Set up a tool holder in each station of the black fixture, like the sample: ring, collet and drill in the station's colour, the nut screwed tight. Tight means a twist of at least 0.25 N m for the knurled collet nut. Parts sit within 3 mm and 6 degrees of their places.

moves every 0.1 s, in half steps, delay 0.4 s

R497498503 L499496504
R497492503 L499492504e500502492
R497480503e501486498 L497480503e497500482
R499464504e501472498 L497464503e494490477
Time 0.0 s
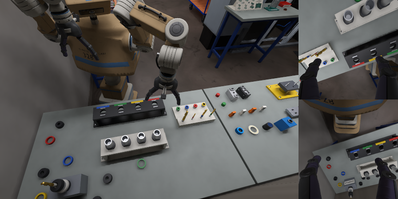C554 R425592375500600500599500484126t500426646i500574647e378550408 L517625339500600500401500516126t500575646i500426647e483549384

R498452506e501464496 L499450504e498480479
R498446506e501458498 L499444502e503472482
R497446503e500456500 L499446502e507464491
R498452501e502460501 L499452504e507460498
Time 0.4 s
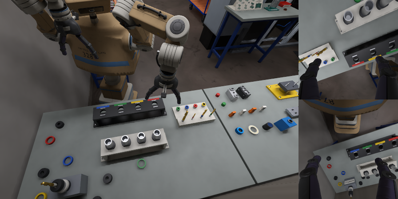C554 R425590375500600500599500484126t500426646i500574647e378549408 L517622339500600500401500516126t500575646i500426647e482549383

R498456501e502462499 L497456503e505460497
R497458503e502460499 L497456503e503460497
R497462503e502458501 L497460503e503462497
R497470503e503460503 L497470503e498466493
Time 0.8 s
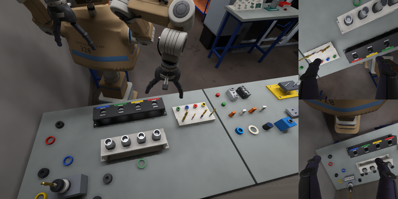C554 R425579375500600500599500484126t500426646i500574647e378539408 L518611339500600500401500516126t500575646i500426647e481543380

L499486504
hold
hold
hold
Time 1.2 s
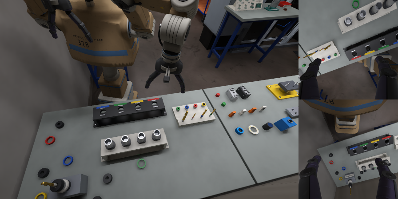C554 R425570375500600500599500484126t500426646i500574647e378530409 L517603339500600500401500516126t500575646i500426647e482534380

hold
L497496503
B501502506
B502506515
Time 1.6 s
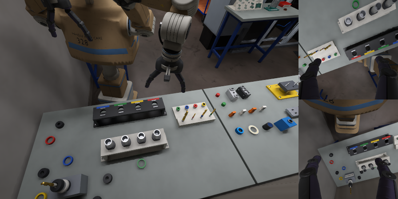C554 R425570375500600500599500484126t500426646i500574647e378527410 L518602339500600500401500516126t500575646i500426647e481532379

B504510526
B506513536
B507517546
B508521555
B510524564
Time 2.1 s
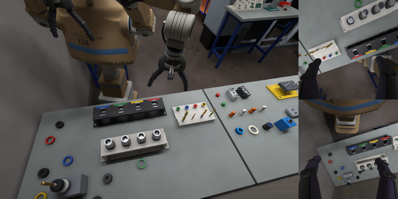C554 R430569374500600500599500488126t500426646i500574647e382527406 L524602341500600500401500512126t500575646i500426647e486532380

B510526569
B511529575
B511530579
B512531581
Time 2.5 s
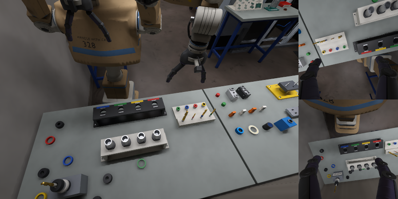C554 R446570371500600500600500501126t500426646i500574647e392527398 L544602351500600500400500499126t500575646i500426647e499532384

B512531580
B511530579
B511529577
B510527571
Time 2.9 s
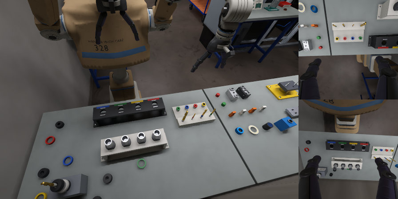C554 R479570371500600500596500527126t500426646i500574647e421527383 L578602377500600500404500473126t500575646i500426647e528532399

B509525566
B509523560
B508520552
B506515541
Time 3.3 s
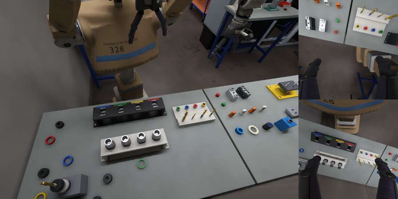C554 R503569378500600500589500546126t500426646i500574647e441527378 L599602403499600500411499455126t500575646i500426647e543532412

B505512532
B503508520
B502504510
hold
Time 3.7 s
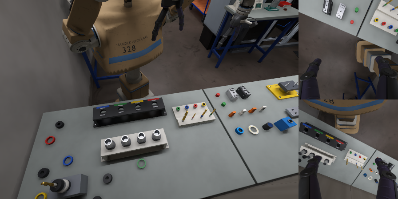C554 R522570386500600500580500560126t500426646i500574647e462527376 L612602428499600500420499440126t500575646i500426647e556531428

hold
hold
hold
B500500500
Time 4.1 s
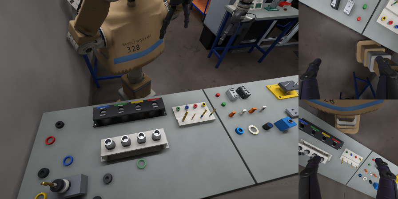C554 R528569390500600500577500564126t500426646i500574647e470526377 L616602436500600500423500436126t500575646i500426647e561531435

B502503509
B505508524
B507513536
B507514538
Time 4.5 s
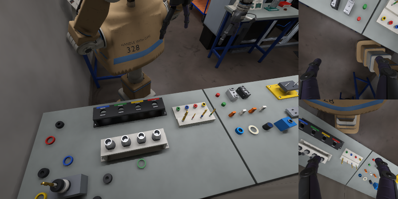C554 R528569390500600500577500564126t500426646i500574647e471527377 L616602436500600500423500436126t500575646i500426647e561532435

B505510528
hold
hold
hold
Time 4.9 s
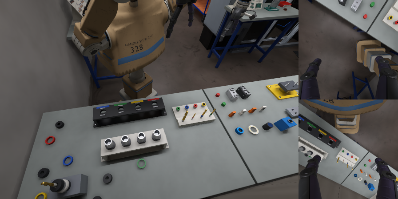C554 R537570396500600500571500571126t500426646i500574647e482527378 L621602449499600500429500429126t500575646i500426647e566532444

hold
hold
hold
hold
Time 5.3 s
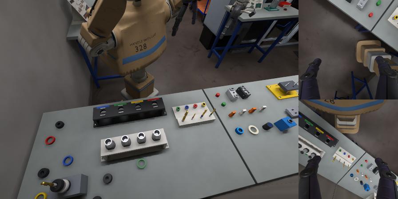C554 R538569397500600500569500572126t500426646i500574647e483526378 L621602453500600500431500428126t500575646i500426647e566531446

hold
hold
hold
B500500503
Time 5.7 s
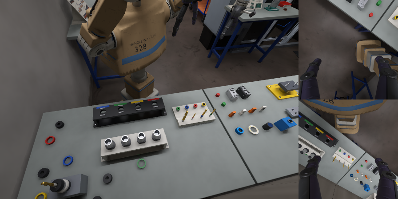C554 R539570398500600500569500572126t500426646i500574647e484527378 L622602453499600500431500428126t500575646i500426647e567532446

B500500516
B500500532
B500500542
B500500538
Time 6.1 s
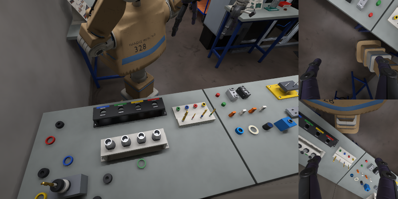C554 R539569397500600500569500572126t500426646i500574647e484527378 L621602453500600500431500428126t500575646i500426647e567532446

B500499524
hold
hold
hold
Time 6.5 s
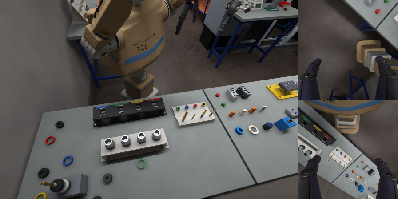C554 R543569403500600500562500579126t500426646i500574647e489527379 L620602466500600500438500422126t500575646i500426647e566532453

hold
hold
R496498501500502500500
R494498498506512502500
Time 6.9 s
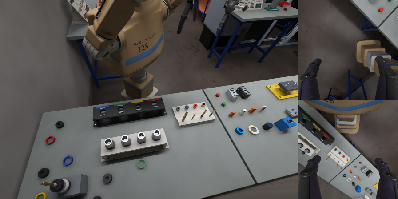C554 R544569404500600500560500580126t500426646i500574647e491527379 L618602469500600500440500420126t500575646i500426647e565532456

R496498501513530504500
R498496501521550508500
R501496502525568513500
R510494503532586519500
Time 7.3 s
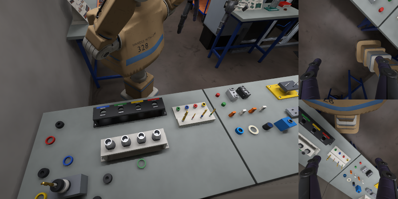C554 R544569405499600501562499578126t500426646i500574647e491527378 L619602470500600500440500420126t500575646i500426647e566532456

R519492499537604525500
R530490488539622532500
R541494472541634541500
R550502454544646550500
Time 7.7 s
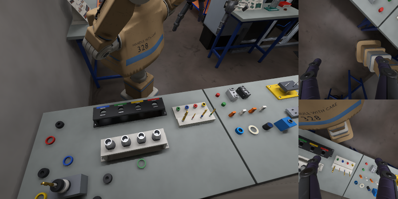C554 R545569406495598521592496539126t500426646i500574647e490527371 L619602470500600500440500420126t500575646i500426647e566532456

R557512431542652558500
R558528406540658563500
R551550379540664572500e466520422
R532572357539666575500
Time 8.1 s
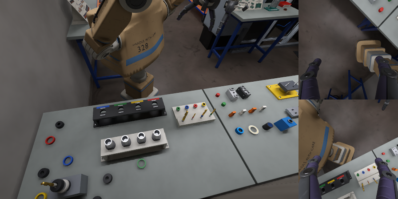C554 R553568403501588548589521459126t500426646i500574647e489528362 L619602469500600500440500420126t500575646i500426647e566532456

R505594341535662576500
R478608336529656575500e463534433
R445620335524654575500e464538436
R415622343517646573500e464538444
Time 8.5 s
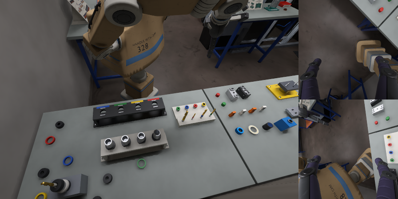C554 R566578377529577557467564431126t500425646i500574647e480532341 L619602470500600500440500420126t500575646i500426647e566532456

R392612361509630565500e467534455
R373606377502622561500e467532462
R369588398495606555500e473530470
R372570416490590549500e480528476 L498498501
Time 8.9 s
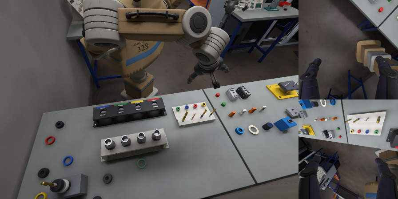C554 R557603342537586534407531522126t500425646i500574647e471540327 L618602469500600500440500420126t500575646i500426647e566531456

R382554433488576542500e485524481
R398538450486560534500e487518486
R422524466489542524500e492512492
R449512481493526517500e501508496
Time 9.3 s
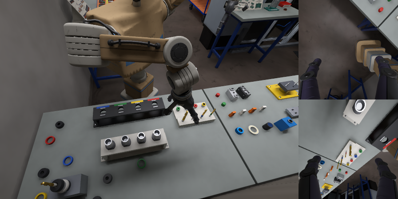C554 R533622320521597513441502581126t500425646i500574647e464545320 L618602469500600500440500420126t500575646i500426647e566532456

R473504492495512509500
R492500500
hold
hold
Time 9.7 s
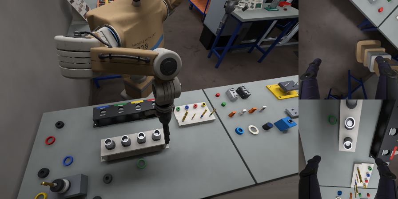C554 R513630310503600502478499597126t500425646i500574647e459550316 L618602469500600500440500420126t500575646i500426647e566532456

hold
hold
hold
R498494506
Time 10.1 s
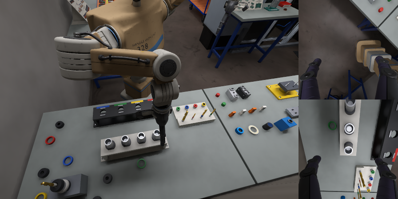C554 R511631309500600500481500598126t500425646i500574647e458550316 L618602469500600500440500420126t500575646i500426647e566532456

hold
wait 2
R498504501t500505500i500494500
R498510501t500512500i500488500
R498514501t500512500e510498503
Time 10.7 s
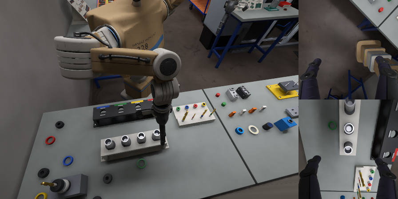C554 R511630310500600500480500598126t500425646i500574647e458550316 L618602469500600500440500420126t500575646i500426647e566532456

R497514503t500510500i500489500e509496505
R497514503t500507500i500489500
R499514502500500500500t500505500i500489500
R498514501t500505500i500489500
R498514501t500506500i500489500
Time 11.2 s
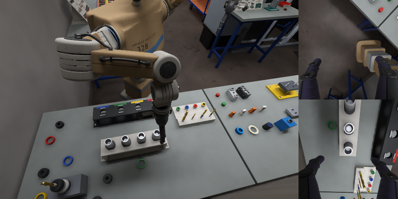C554 R511633310500600500480500598109t500437646i500562647e459550316 L618602469500600500440500420126t500575646i500426647e566532456

R498512501t500507500i500489500
R499512504t500508500i500489500
R499514504t500508500i500489500
R498514501t500508500i500495500
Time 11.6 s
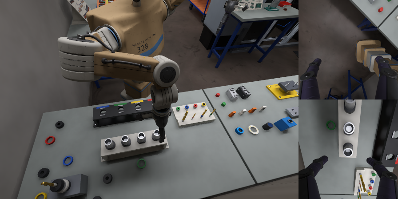C554 R511637310500600500480500598089t500444646i500550647e459552316 L618602469500600500440500420126t500575646i500426647e566532456

R498514501t500508500i500495500
R497512503t500508500i500496500
R499506504i500499500
R499500502t500506499i500487498
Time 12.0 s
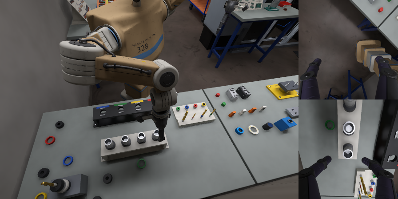C554 R511640310500600500480500598067t500454646i500537647e460554315 L618602469500600500440500420126t500575646i500426647e566532456

Ri500499500
Rt500508498i500488497
R498500501t500502500i500505500
R499510502500502500500
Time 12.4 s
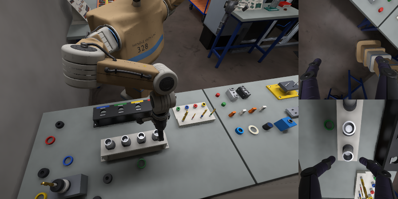C554 R511642310500600500480500598056t500462646i500534647e460555314 L618602469500600500440500420126t500575646i500426647e566532456

R499524502498504499500i500507501
R499538502498504499500
R498548501
R498550501
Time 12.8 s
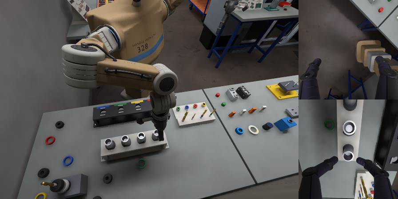C554 R511643309500600500480500598041t500468645i500526645e460555314 L618602469500600500440500420126t500575646i500426647e566532456

R498548501
R499536502
R499524502e509522496
Re505516497
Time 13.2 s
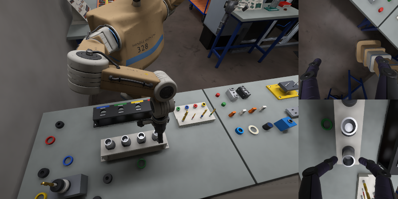C554 R511651309500600500483500598050t500467646i500533646e461560313 L618602469500600500440500420126t500575646i500426647e566532456

R497502503
hold
Rt500504500i500495500
hold
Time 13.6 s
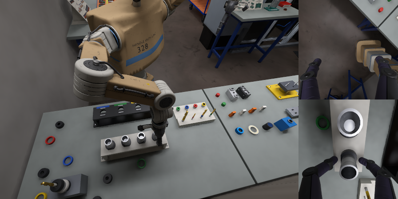C554 R511660309500600500483500598050t500467646i500533646e463566311 L618602469500600500440500420126t500575646i500426647e566532456

Rt500505500
Rt500504500i500495500
Rt500504500i500496500
Rt500504500i500496500
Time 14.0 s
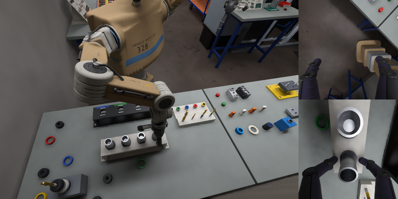C554 R511660309500600500483500598046t500468646i500531646e463566311 L618602469500600500440500420126t500575646i500426647e566532456

Rt500504500i500496500
Rt500504499i500493498
Rt500515495i500477492
Rt500525490i500464484
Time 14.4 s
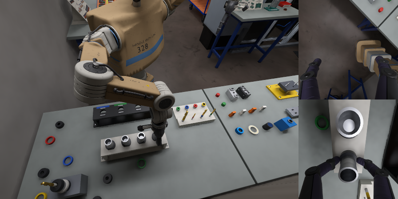C554 R511660309500600500483500598036t500474646i500526647e463566311 L618602469500600500440500420126t500575646i500426647e566532456

Rt500527488i500461481
Rt500528488i500461480
R499494502
R499488502
R499480502
R499472502
R497472503
R497476503
hold
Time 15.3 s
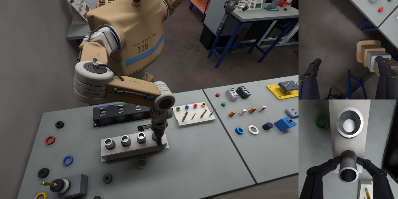C554 R511660309500600500483500598031t500476645i500524646e463566311 L618602469500600500440500420126t500575646i500426647e566532456

hold
hold
R499482502
R499466502
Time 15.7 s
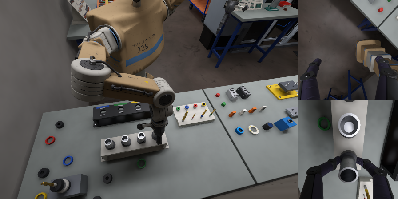C554 R511655309500600500483500598031t500476645i500524646e461563312 L618602469500600500440500420126t500575646i500426647e566532456

R499448504
R499436504
R498434506
R499436512
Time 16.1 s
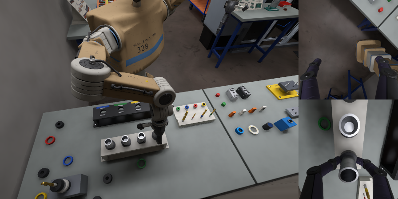C554 R511655309500600500483500598031t500476645i500524646e461563312 L618602469500600500440500420126t500575646i500426647e566532456

R498444535e503460518
R498452558e505458520
R497464576e508470517
R496474586e511478513
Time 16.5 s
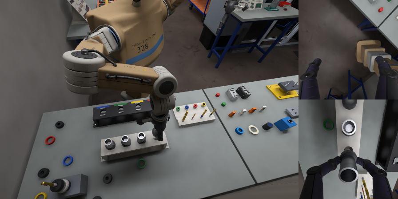C554 R511642310500600499483501598031t500476645i500524646e459556314 L618602469500600500440500420126t500575646i500426647e566532456

R496482588e517470519
R498484589e521470522
R497488591e526480520
R497492593e532486519
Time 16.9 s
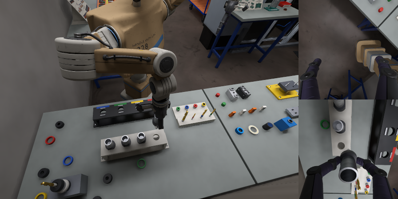C554 R511634322500600499483501598031t500476645i500524646e459549317 L618602469500600500440500420126t500575646i500426647e566532456

R497498593e538488521
R496504588e542492522
R497516576e545500519
R498524558e543516508
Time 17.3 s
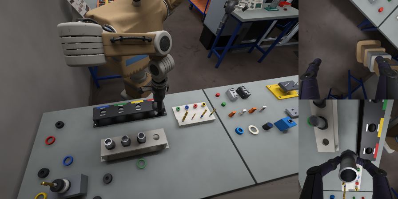C554 R511632339500600499483501598031t500476645i500524646e462544321 L618602469500600500440500420126t500575646i500426647e566532456

R497528532e534526499
R497524512502500499500e516522494
R497514503e505512495
hold
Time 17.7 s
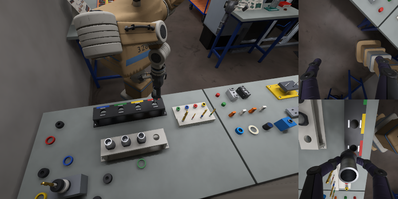C554 R510634356500600499483501598031t500476645i500524646e471542325 L618602469500600500440500420126t500575646i500426647e566532456

hold
hold
R498508499
R499522498500502500500
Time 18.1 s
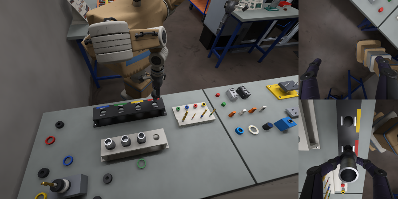C554 R510640361501600500483500598031t500476645i500524646e476547325 L618602469500600500440500420126t500575646i500426647e566532456

R498536499
R498544499
R498548501500500500500
R498546501
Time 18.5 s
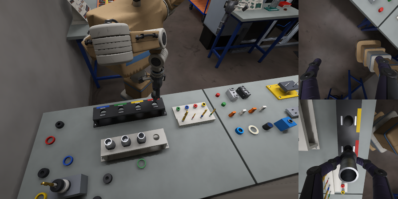C554 R510643360500600500483500599031t500476645i500524646e478549325 L618602469500600500440500420126t500575646i500426647e566532456

R498538501
R498530501
R498516501
R498502501
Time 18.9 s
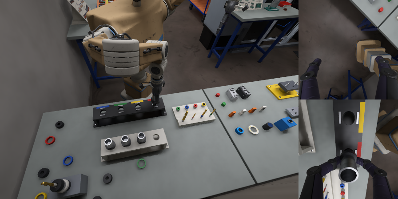C554 R511653360500600500483500599031t500476645i500524646e481555324 L618602469500600500440500420126t500575646i500426647e566532456

hold
R497496503
R496496505
hold
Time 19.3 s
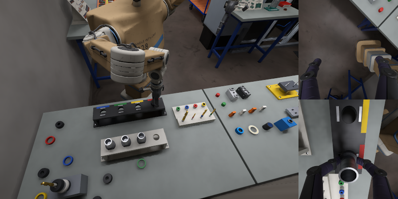C554 R511659360500600500483500599031t500476645i500524646e484561323 L618602469500600500440500420126t500575646i500426647e566532456

R498496501
R498498499
hold
R499498498
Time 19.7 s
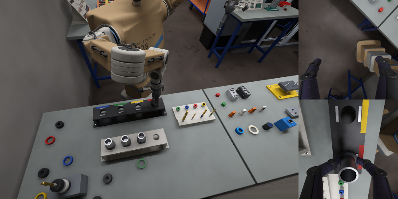C554 R510659360500600500484500599031t500476645i500524646e485561323 L618602469500600500440500420126t500575646i500426647e566532456

hold
hold
hold
R498500499t500514496i500479493
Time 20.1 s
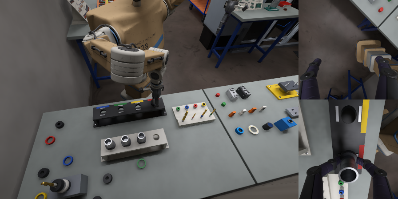C554 R510659360500600500483500599031t500476645i500524646e484561323 L618602469500600500440500420126t500575646i500426647e566532456

Rt500499500i500499500
Rt500498500i500502500
Rt500496499i500504500
Rt500493500i500509501
Rt500492500i500510501
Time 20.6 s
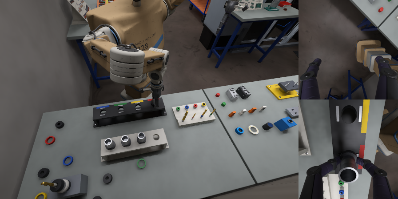C554 R511659360500600501483499599033t500475646i500524646e484561323 L618602469500600500440500420126t500575646i500426647e566532456

Ri500511501
hold
Ri500501500
Ri500498500
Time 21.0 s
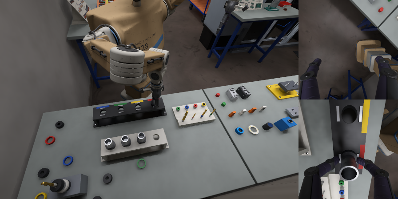C554 R511659360500600500483500599042t500470645i500528646e484561323 L618602469500600500440500420126t500575646i500426647e566532456

hold
hold
hold
hold
hold
